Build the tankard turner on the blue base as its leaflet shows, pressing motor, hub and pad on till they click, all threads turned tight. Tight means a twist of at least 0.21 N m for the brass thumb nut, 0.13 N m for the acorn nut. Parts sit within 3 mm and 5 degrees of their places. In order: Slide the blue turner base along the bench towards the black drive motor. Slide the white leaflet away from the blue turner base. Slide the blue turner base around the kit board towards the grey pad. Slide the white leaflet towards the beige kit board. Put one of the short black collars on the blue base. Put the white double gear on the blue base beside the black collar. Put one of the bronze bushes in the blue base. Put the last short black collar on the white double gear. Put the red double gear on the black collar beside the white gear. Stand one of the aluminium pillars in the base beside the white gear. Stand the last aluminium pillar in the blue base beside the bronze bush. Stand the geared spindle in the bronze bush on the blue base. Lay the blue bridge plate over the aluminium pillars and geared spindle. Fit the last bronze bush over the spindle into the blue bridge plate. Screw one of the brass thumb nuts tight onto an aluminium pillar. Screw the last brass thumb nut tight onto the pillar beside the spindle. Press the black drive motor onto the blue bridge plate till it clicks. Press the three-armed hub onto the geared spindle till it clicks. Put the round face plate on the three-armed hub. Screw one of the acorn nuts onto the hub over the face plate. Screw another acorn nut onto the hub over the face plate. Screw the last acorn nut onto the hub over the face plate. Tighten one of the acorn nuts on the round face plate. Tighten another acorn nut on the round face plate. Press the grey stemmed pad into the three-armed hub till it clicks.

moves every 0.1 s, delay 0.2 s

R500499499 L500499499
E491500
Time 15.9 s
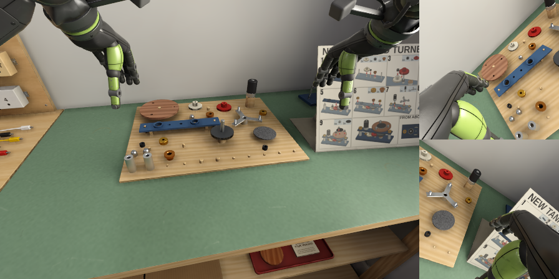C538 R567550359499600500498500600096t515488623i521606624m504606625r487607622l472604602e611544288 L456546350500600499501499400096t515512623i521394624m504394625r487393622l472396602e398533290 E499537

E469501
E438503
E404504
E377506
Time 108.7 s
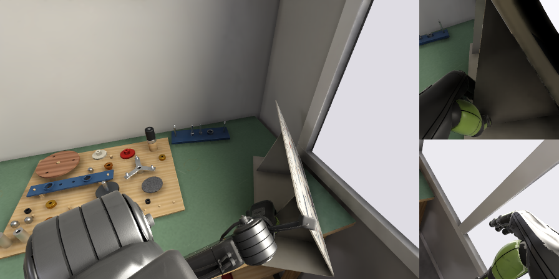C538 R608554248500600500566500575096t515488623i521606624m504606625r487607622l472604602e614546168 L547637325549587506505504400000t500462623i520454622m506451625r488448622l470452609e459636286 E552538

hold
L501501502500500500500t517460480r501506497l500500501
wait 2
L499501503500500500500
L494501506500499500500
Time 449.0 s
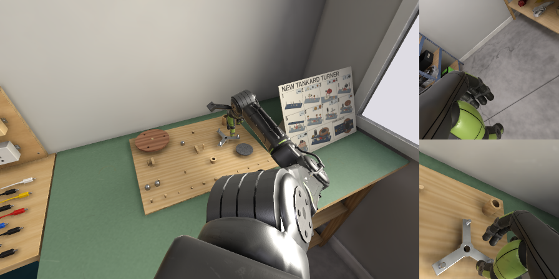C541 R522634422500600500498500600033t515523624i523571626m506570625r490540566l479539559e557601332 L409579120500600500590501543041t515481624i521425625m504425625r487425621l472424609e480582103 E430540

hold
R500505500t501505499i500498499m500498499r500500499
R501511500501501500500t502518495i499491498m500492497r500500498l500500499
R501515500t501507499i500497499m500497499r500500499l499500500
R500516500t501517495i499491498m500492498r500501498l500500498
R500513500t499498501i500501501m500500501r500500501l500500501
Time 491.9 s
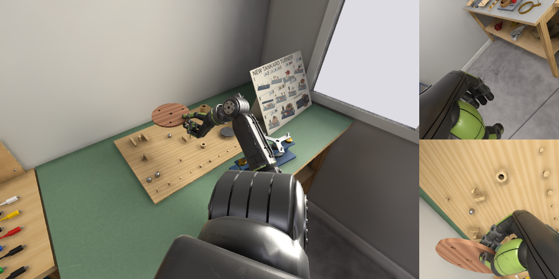C541 R482608405411502545500600496001t515537624i526553626m507554625r490540561l479540555e548616322 L409579120500600500590500543041t515481624i521425625m504425625r487425621l472424609e480582103 E430540

R553489490499501500500
R553491490499501501500
R554494490499501501500
R554498489499502500500
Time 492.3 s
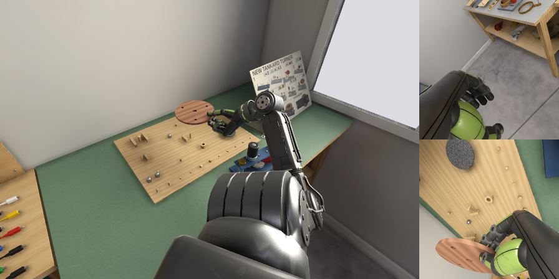C540 R506602401411502546499600495001t515537624i526553626m507554625r490540561l479540555e556615316 L409579120500600500590501543041t515481624i521425625m504425625r487425621l472424609e480582103 E430540

R554501489499502500500
R554504489
R554506490499501500500
R553508490499502500500e518489485
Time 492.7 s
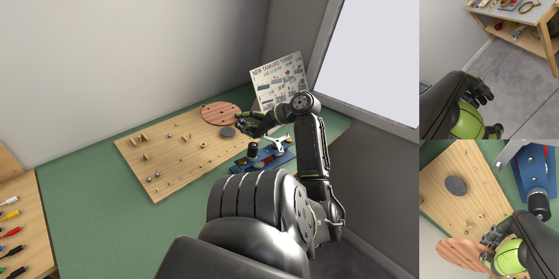C540 R530603396412502548499600494001t515537624i526553626m507554625r490540561l479540555e563613309 L409579120499600500590501543041t515481624i521425625m504425625r487425621l472424609e479582103 E430540

R553508490499502500500e525483482
R552508489499501500500e523481484
R554509489499502500500
R552509490499502500500
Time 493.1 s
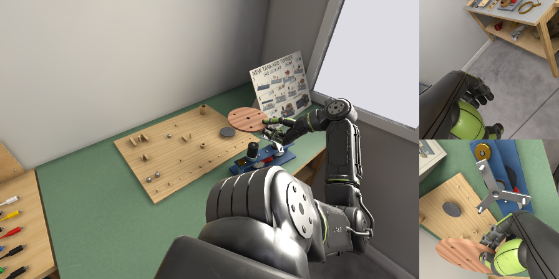C540 R554607392413503550499600492001t515537624i526553626m507554625r490540561l479540555e572607303 L408579120500600500590500543041t515481624i521425625m504425625r487425621l472424609e479582103 E430540

R546513492
R536516493499501500500
R520518496
R505517499
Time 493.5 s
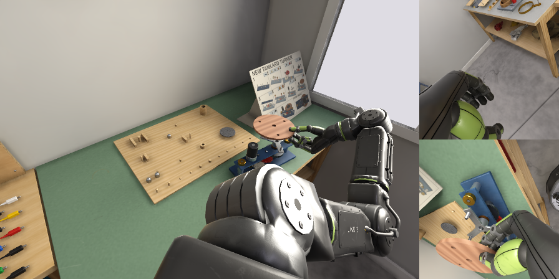C540 R574613388414503551498600491001t515537624i526553626m507554625r490540561l479540555e577601302 L408580120500600500590500543041t515481624i521425625m504425625r487425621l472424609e479582104 E430540

R498511501
hold
R499499500
hold
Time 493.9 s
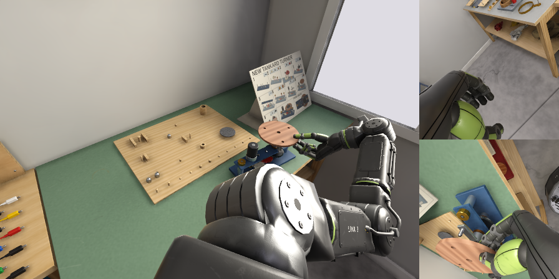C540 R576618388414504552499600491001t515537624i526553626m507554625r490540561l479540555e576602301 L408579120500600500590500543041t515481624i521425625m504425625r487425621l472424609e479582103 E430540

hold
hold
R498499501
hold
hold
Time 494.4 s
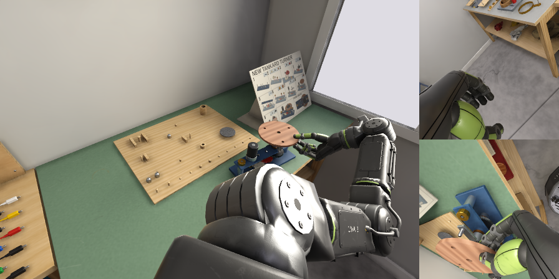C540 R576618388415504552499600490001t515537624i526553626m507554625r490540561l479540555e576602301 L408579120500600500590501543041t515481624i521425625m504425625r487425621l472424609e479582103 E430540

hold
R499500500
R500502499
R500504498
R500505498501500501500
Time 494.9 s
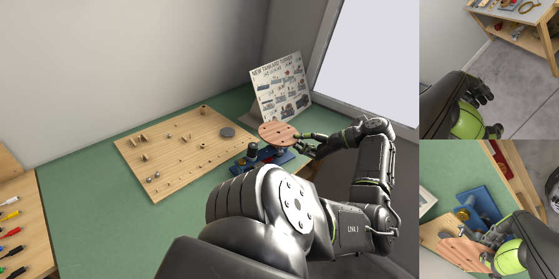C540 R576618388415504552499600491001t515537624i526553626m507554625r490540561l479540555e576602301 L408579120500600500590501543041t515481624i521425625m504425625r487425621l472424609e479582103 E430540

R500505499
R500505500500500500500
R499505500
R499505500
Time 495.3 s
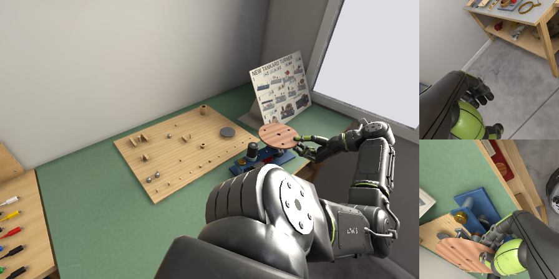C540 R576621387414503552498600491001t515537624i526553626m507554625r490540561l479540555e576603301 L408579120500600500590501543041t515481624i521425625m504425625r487425621l472424609e479582104 E430540

R499505500
R499505500
R499505500
R499505500
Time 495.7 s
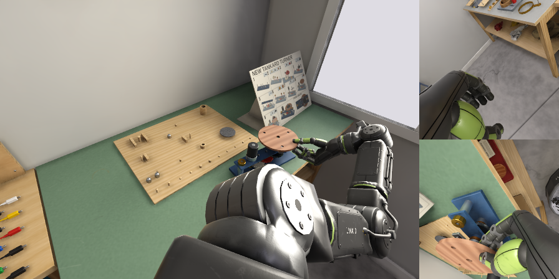C540 R576623387414503552498600491001t515537624i526553626m507554625r490540561l479540555e575603301 L408579120500600500590500543041t515481624i521425625m504425625r487425621l472424609e479582103 E430540

R499505501
R500505501
R499504500
R499503500
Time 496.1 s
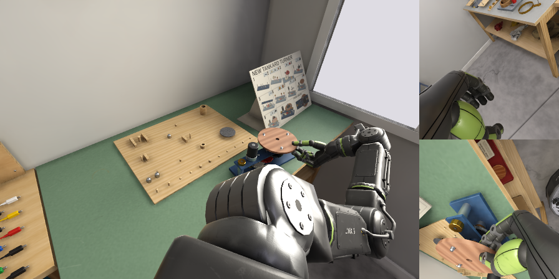C540 R576626387415503552498600491001t515537624i526553626m507554625r490540561l479540555e575604301 L408579120500600500590500543041t515481624i521425625m504425625r487425621l472424609e479582103 E430540

hold
R499499500
hold
hold
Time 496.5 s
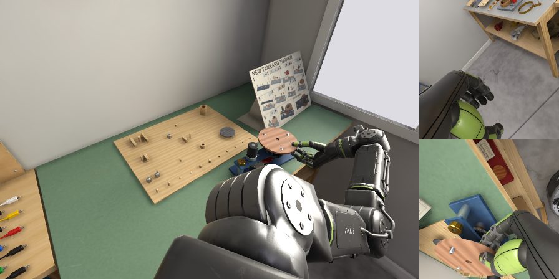C540 R576626387414503552498600491001t515537624i525552626m507554625r490540561l479540555e575604301 L408580120500600500590500543041t515481624i521425625m504425625r487425621l472424609e479582104 E430540

hold
hold
hold
Rt505524490i496488495m499489494
